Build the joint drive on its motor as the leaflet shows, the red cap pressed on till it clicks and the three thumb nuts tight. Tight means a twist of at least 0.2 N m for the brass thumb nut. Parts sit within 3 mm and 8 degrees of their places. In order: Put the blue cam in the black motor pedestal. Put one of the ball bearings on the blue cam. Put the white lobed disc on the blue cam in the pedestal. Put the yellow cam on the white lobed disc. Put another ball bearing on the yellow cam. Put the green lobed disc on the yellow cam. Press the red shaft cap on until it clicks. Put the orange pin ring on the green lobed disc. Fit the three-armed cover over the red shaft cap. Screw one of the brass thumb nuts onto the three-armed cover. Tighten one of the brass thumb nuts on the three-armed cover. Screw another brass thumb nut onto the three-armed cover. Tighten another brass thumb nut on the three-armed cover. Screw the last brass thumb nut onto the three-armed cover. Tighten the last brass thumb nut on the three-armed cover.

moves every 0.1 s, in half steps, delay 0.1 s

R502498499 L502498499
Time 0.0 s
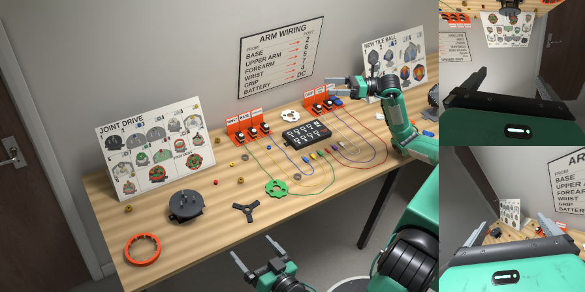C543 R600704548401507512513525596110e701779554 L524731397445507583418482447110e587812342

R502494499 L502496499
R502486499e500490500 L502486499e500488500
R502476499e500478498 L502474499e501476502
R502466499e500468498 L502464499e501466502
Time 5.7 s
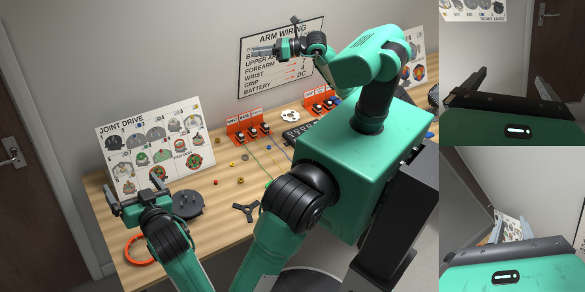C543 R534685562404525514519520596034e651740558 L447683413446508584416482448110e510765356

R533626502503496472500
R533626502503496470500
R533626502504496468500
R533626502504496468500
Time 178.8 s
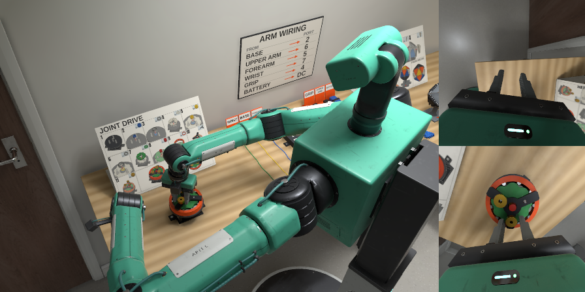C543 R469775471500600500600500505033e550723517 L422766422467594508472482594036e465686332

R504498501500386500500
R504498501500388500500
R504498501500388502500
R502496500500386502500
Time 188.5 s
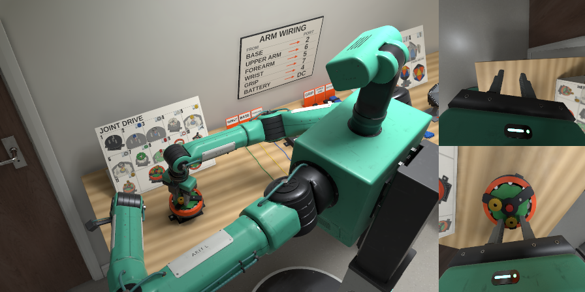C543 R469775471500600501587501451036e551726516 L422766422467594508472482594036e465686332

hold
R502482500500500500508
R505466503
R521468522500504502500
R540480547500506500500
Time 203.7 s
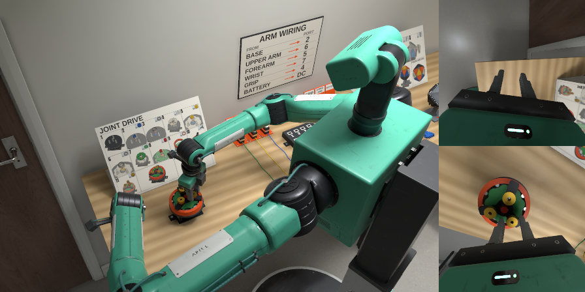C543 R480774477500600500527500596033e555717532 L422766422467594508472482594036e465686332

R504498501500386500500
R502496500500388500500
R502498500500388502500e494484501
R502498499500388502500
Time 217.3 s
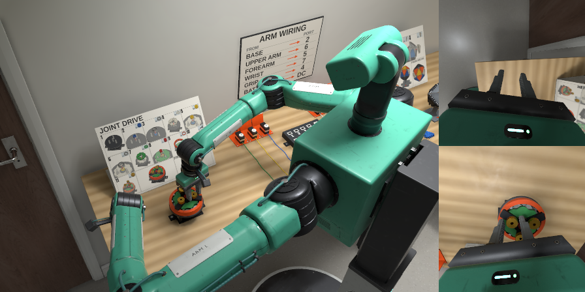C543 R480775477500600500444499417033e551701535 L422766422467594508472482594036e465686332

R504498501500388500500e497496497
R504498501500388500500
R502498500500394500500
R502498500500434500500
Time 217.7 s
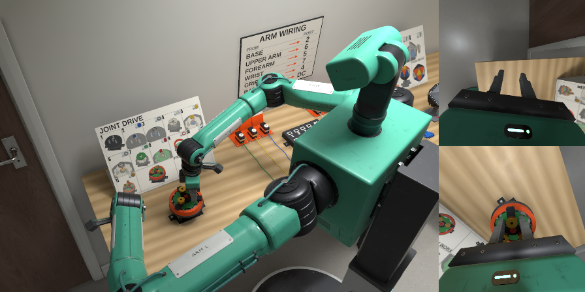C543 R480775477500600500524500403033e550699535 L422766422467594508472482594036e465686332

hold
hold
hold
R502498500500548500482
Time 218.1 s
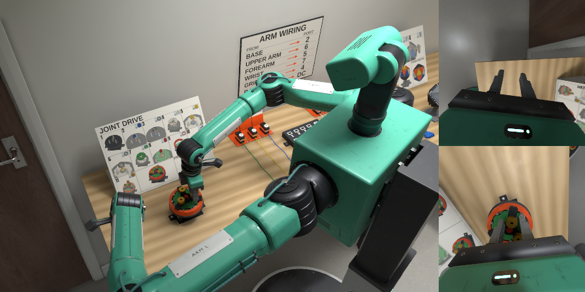C543 R480775477500600500534499406033e550699535 L422766422467594508472482594036e465686332

R502498499500596500500
R504498499500612500500
R504498499500614500500
R504498499502614500500
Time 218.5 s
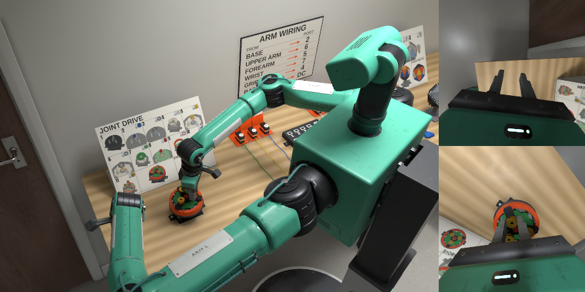C543 R480775477500600499457499410024e551701535 L422766422467594508472482594036e465686332

R504498499500612500500
R504498499500612500500e503522495
R504498499500614498500
R504498499500614498500
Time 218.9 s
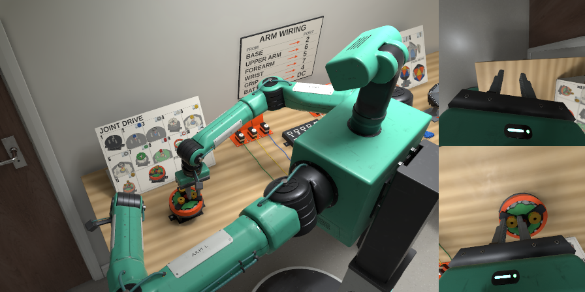C543 R480775477500600500403500474024e552705535 L422766422467594508472482594036e465686332

R504498499500614500500
R504498499500614500500
R504498499500614500500
R504498499500612500500
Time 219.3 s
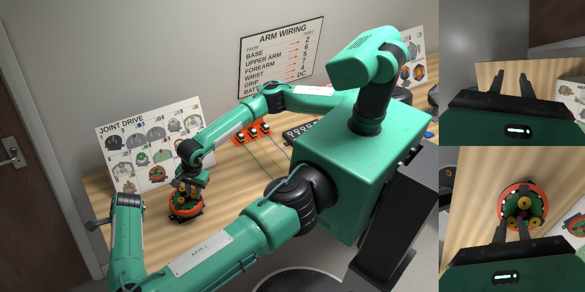C543 R480775477500600500418500557024e553708534 L422766422467594508472482594036e465686332

R504498499500612500500e504528491
R504498499500614500500
R504498499500614500500
R504498499500614500500
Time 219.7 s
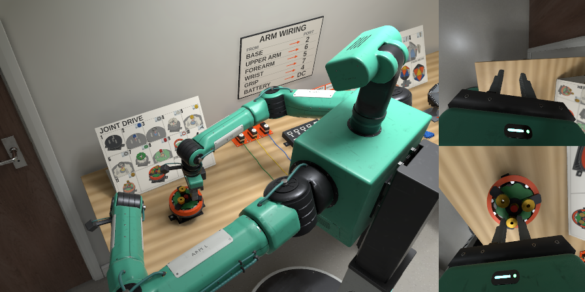C543 R480775477500600500490500599024e554714533 L422766422467594508472482594036e465686332

R504496499500614500500
R504496499500612500500
R504496499498612500500
R504496499498614500500e506534483
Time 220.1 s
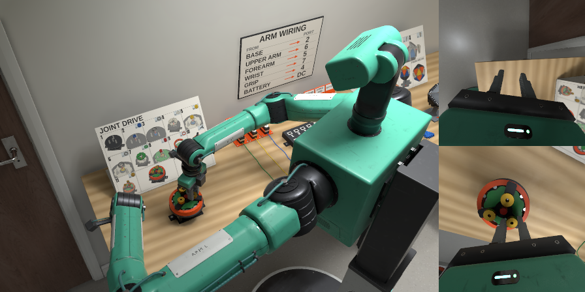C543 R480775477500600500569500573024e556719532 L422766422467594508472482594036e465686332

R503496497500614500500
R503496497500612500500
R503496497500612500500
R503496497498614500500
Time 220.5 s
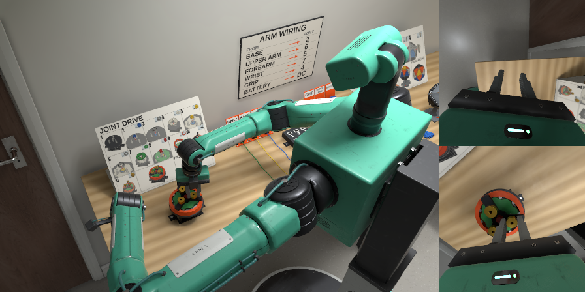C543 R480775477500600500600500494024e558726528 L422766422467594508472482594036e465686332

R503496497498606500500
R502496499498564500500
R502496499500522500500
hold
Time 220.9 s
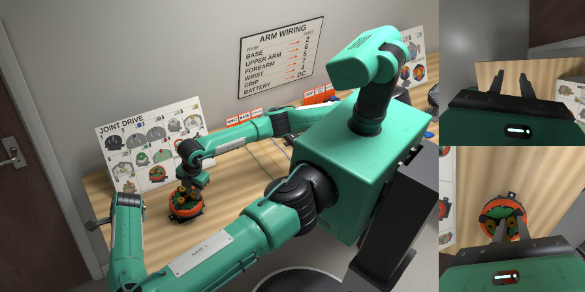C543 R480775477500600500584500446024e559730526 L422766422467594508472482594036e465686332

hold
R502496499500452500510
R502494499498406500509
R502496500500392500500e490472514
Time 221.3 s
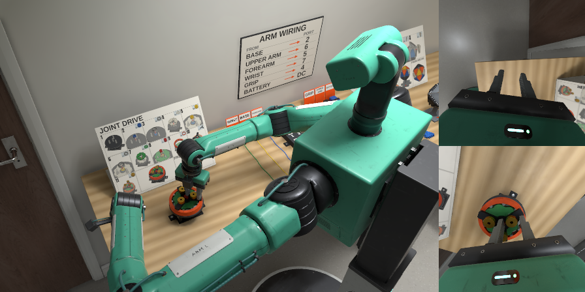C543 R480775477500600500598500478034e558727528 L422766422467594508472482594036e465686332

R504498501500390502500
R504498501500390500500
R504498501500390500500
R502498499500390500500
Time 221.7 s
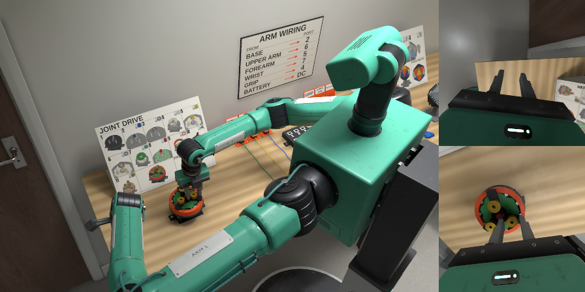C543 R480775477500600500574500567033e556721531 L422766422467594508472482594036e465686332

R502498500500392502500
R502498500498392501500
R504498501498390500500
R504496501500390500500
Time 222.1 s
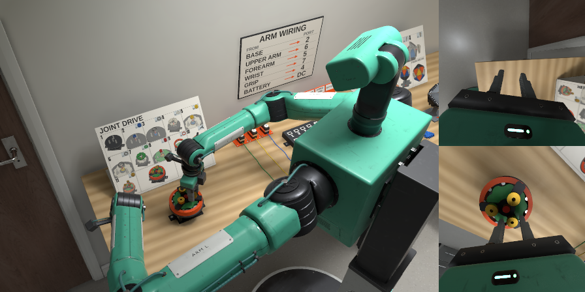C543 R480775477500600499511501599033e555714533 L422766422467594508472482594036e465686332

R502498499500390500500
R502498499500392502500e496486501
R504498501500392502500
R504498501500390500500
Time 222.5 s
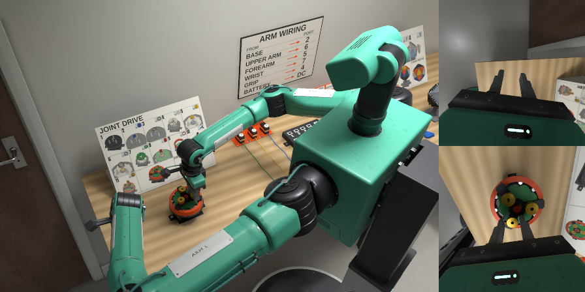C543 R480775477500600500434500575033e553710534 L422766422467594508472482594036e465686332

R502498500500390500500
R502498500500390500500
R502496500498390500500
R504498499498390500500
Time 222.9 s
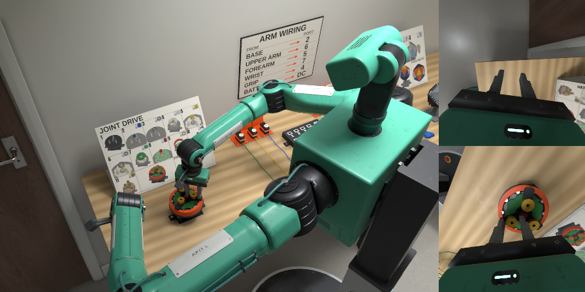C543 R480775477500600500400500500033e552705535 L422766422467594508472482594036e465686332

R502498500500390502500
R504498499500390502500
R504496499500392500500
R502498500500390500500
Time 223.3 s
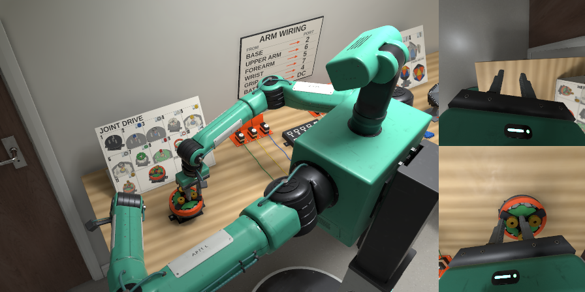C543 R480775477500600500433500426033e551702535 L422766422467594508472482594036e465686332

R502498500500390500500
R504498501500392500500
R504498501500398500500e499498498
R502498500500436500500
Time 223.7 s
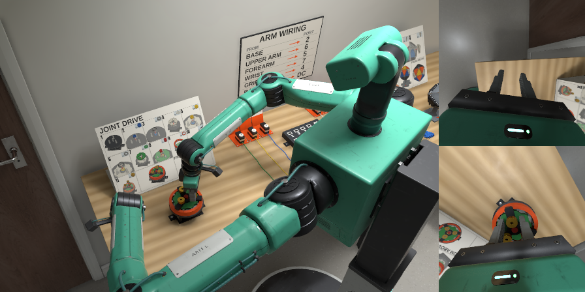C543 R480775477500600500508500400033e551699535 L422766422467594508472482594036e465686332

hold
hold
hold
R502498500500546500482
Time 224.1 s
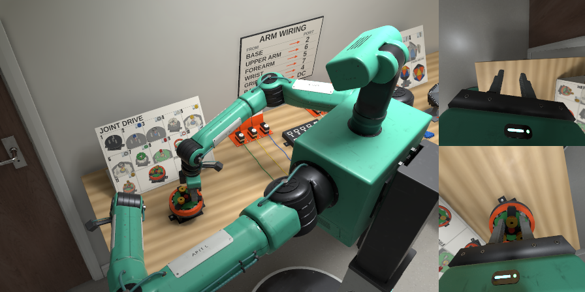C543 R480775477500600500517500401033e550699535 L422766422467594508472482594036e465686332

R504498499500590500500
R504498499500606500500
R504498499500606500500
R504498499500606500500
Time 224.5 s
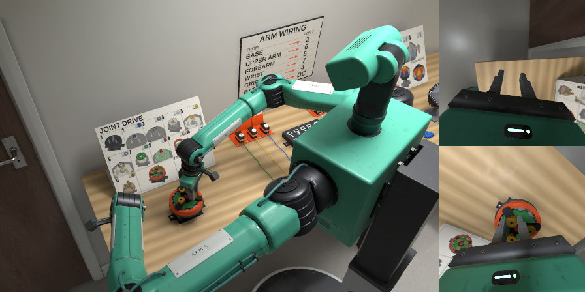C543 R480775477500600500446500416024e551701535 L422766422467594508472482594036e465686332

R504498499500606500500
R504498499500606500500
R504498499500606500500
R504498499500608500500e503522495
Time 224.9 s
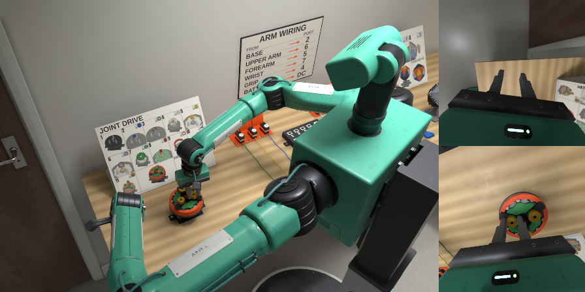C543 R480775477500600500400500491024e552704535 L422766422467594508472482594036e465686332

R504498499500606500500
R504498499500606498500
R504498499500606498500
R504498499500606500500
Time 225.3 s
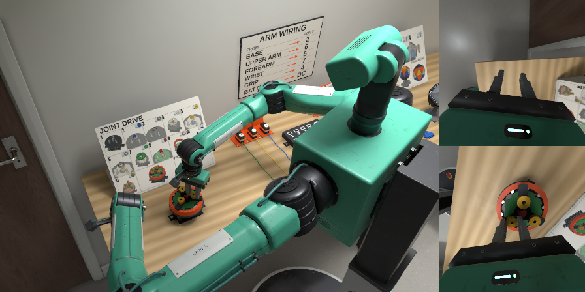C543 R480775477500600500425500566024e553708534 L422766422467594508472482594036e465686332

R504498499500606500500
R504498499500608500500e504528491
R504496499500608500500
R504496499500606500500
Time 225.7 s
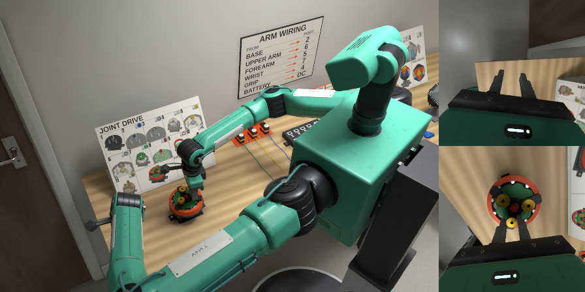C543 R480775477500600500487500599024e554713533 L422766422467594508472482594036e465686332

R502496499500606500500
R502496499500606500500
R502496499500606500500
R502496499500608500500
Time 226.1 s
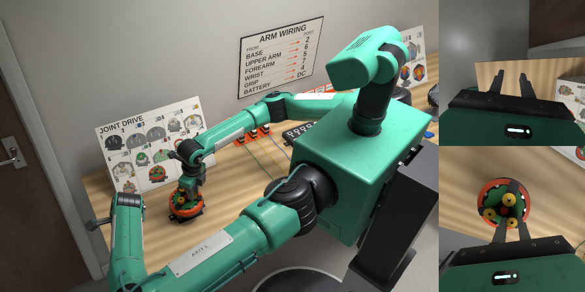C543 R480775477500600500563500578025e556718532 L422766422467594508472482594036e465686332

R502496499500608500500
R502498499500608500500e508532483
R502498499500602500500
R502498500500562500500
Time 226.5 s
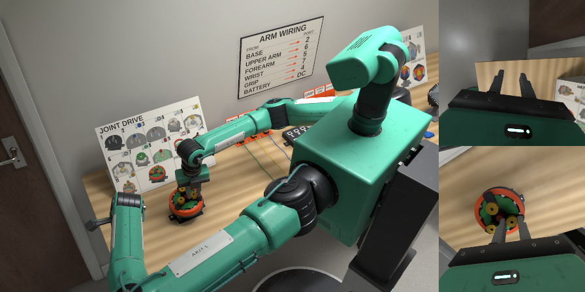C543 R480775477500600500600500505025e557724529 L422766422467594508472482594036e465686332

R502498500500522500500
hold
hold
R504498501500526500500
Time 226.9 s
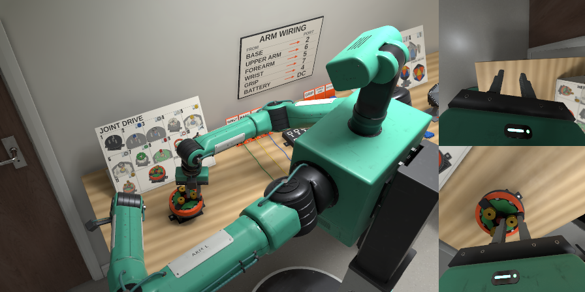C543 R480775477500600500600500501025e557725529 L422766422467594508472482594036e465686332

R504498501500546500500
R504498501500534500500
hold
hold
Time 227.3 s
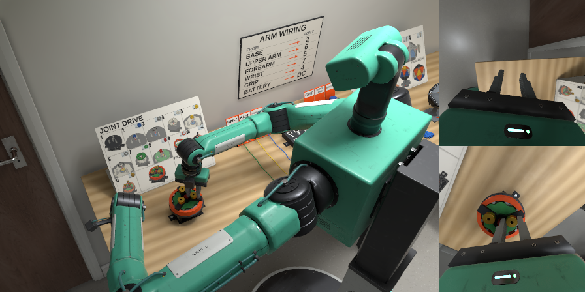C543 R480775477500600499598500478025e558727528 L422766422467594508472482594036e465686332

R502498499500524500500
R502498499500546500500
R502498500500534500500
R504498501
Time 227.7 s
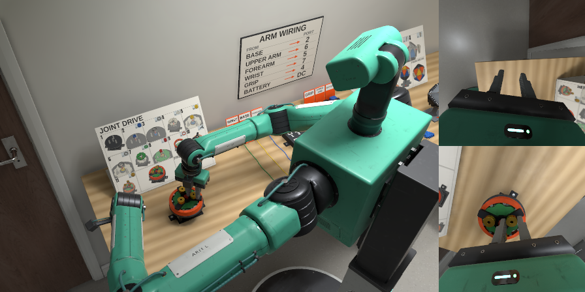C543 R480775477500600499591500459025e558728527 L422766422467594508472482594036e465686332

hold
hold
R504498501500526500500
R504498501500546500500
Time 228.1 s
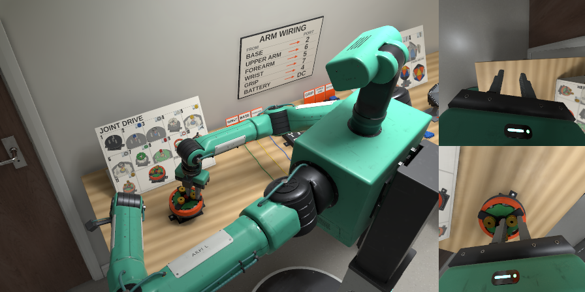C543 R480775477500600499587500451025e559729527 L422766422467594508472482594036e465686332

R504498499500534500500
hold
hold
R502498499500452500510
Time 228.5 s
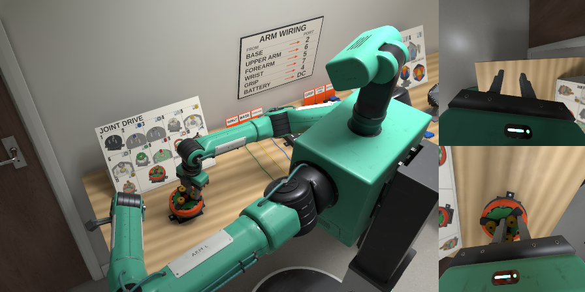C543 R480775477500600500582500443026e559730526 L422766422467594508472482594036e465686332

R502498499500404500508
R504498501500388500500
R504498501500386500500e491472512
R502498500500388502500
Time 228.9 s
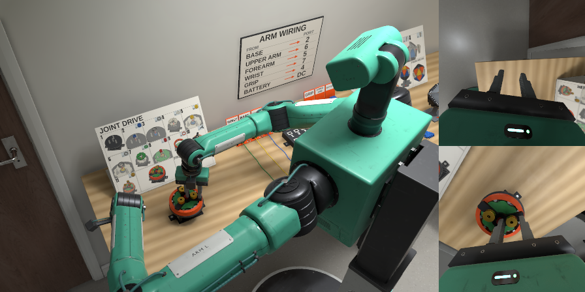C543 R480775477500600500599500513033e557724529 L422766422467594508472482594036e465686332

R502498500500394502500
R504498501500434500500
hold
hold
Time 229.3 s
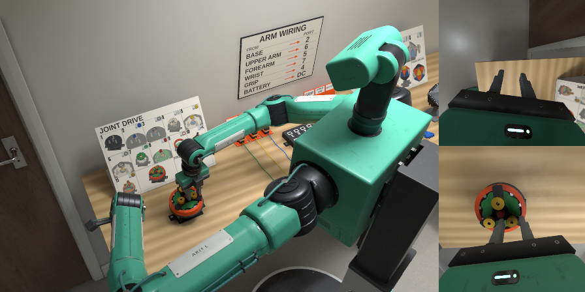C543 R480775477500600500580500560033e556720531 L422766422467594508472482594036e465686332

hold
R502498499500520500482
R502498499500538500500
R502498499500544500500
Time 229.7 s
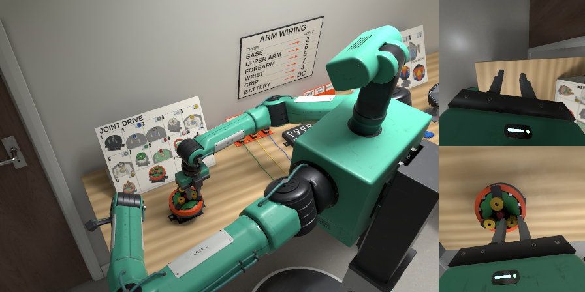C543 R480775477500600500588500548025e556721531 L422766422467594508472482594036e465686332

R502498500500546500500
R502498500500546500500
R502498500500542500500
R502498499500526502500
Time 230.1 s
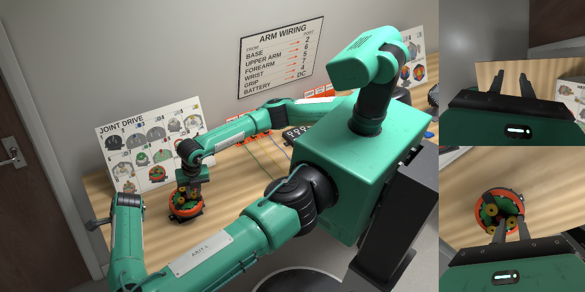C543 R480775477500600500599500517025e557723530 L422766422467594508472482594036e465686332

hold
R502498499500504500500
hold
R502498500500502500511
hold
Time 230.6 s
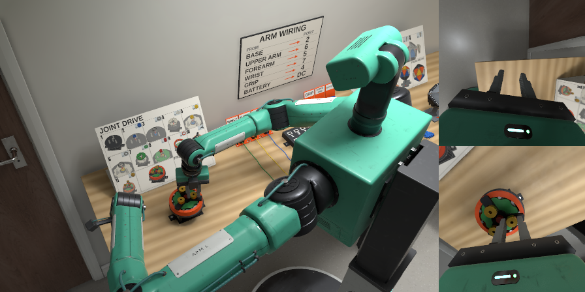C543 R480775477500600500599500512025e557724529 L422766422467594508472482594036e465686332

R504498501
hold
hold
hold
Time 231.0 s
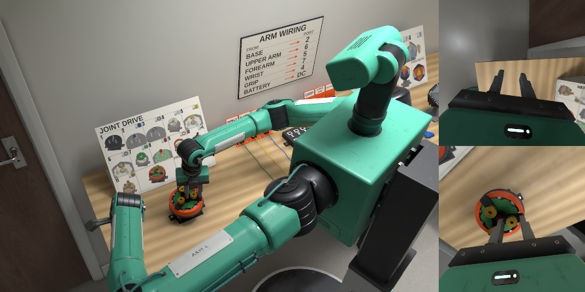C543 R480775477500600500599500512036e557724530 L422766422467594508472482594036e465686332

R502484499
R504466499500496502500
R518448500501482513500
R538438503503468523500
R561428504505458530500
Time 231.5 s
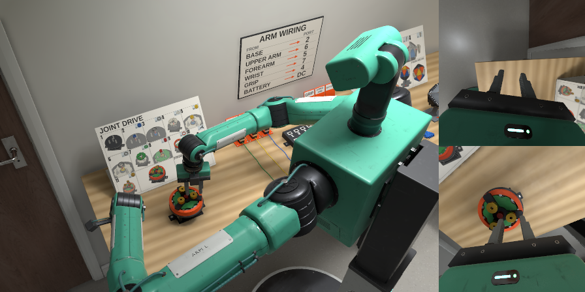C543 R484765477491600500596509525036e560721536 L422766422467594508472482594036e465686332

R573430503507452532500
R565456501509454531500
R548482499508462527500
R525496498504478515500
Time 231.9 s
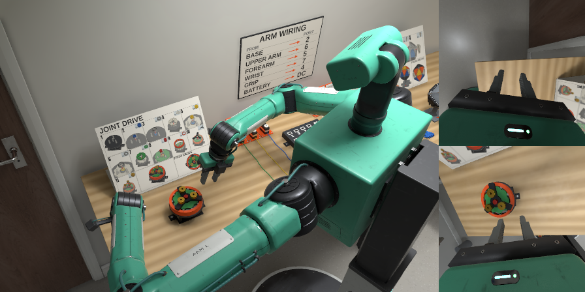C543 R496755477470595500581526553036e571718550 L423766422467594508472482594036e465686332

hold
R502500500
hold
hold
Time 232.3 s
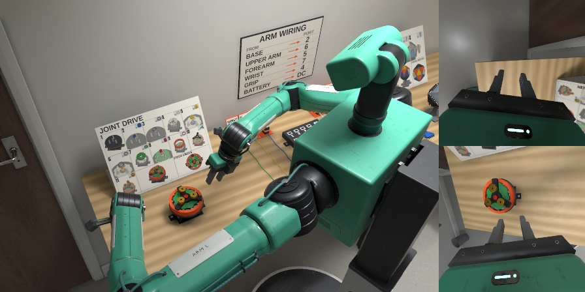C543 R497755477466594499576529558036e572718551 L422766422467594508472482594036e465686332

hold
hold
hold
hold
